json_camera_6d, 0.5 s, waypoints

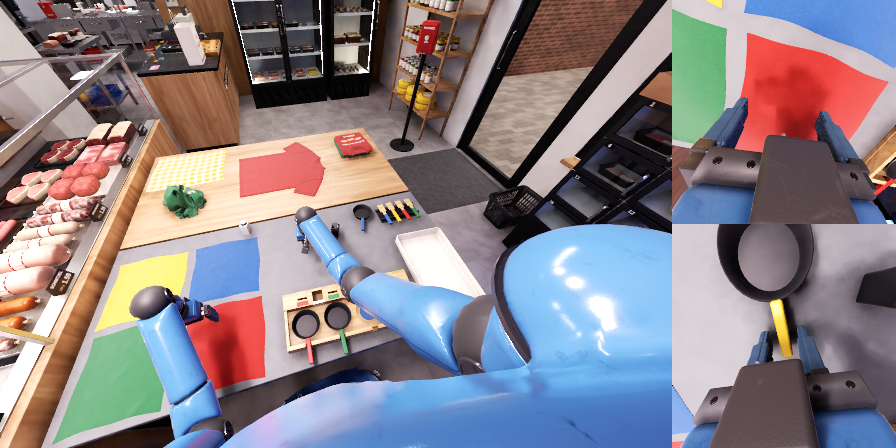R -112 78 975, -3 46 89, 99 -10 9, 36. L -430 309 698, -3 58 82, 93 -28 24, 94. Base. Camera 820, 0 -64 -77
{"right": {"position": [-0.112, 0.078, 0.975], "rotation": [-0.129, -0.882, 0.453, 0.991, -0.099, 0.090], "gripper": 0.036}, "left": {"position": [-0.430, 0.309, 0.698], "rotation": [-0.363, -0.768, 0.528, 0.931, -0.278, 0.236], "gripper": 0.094}, "base": [0.000, 0.000, 0.000]}

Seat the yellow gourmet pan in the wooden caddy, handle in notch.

{"right": {"position": [-0.112, 0.079, 0.975], "rotation": [-0.129, -0.881, 0.455, 0.991, -0.100, 0.089], "gripper": 0.000}, "left": {"position": [-0.430, 0.309, 0.698], "rotation": [-0.363, -0.768, 0.528, 0.931, -0.278, 0.236], "gripper": 0.094}, "base": [0.000, 0.000, 0.000]}
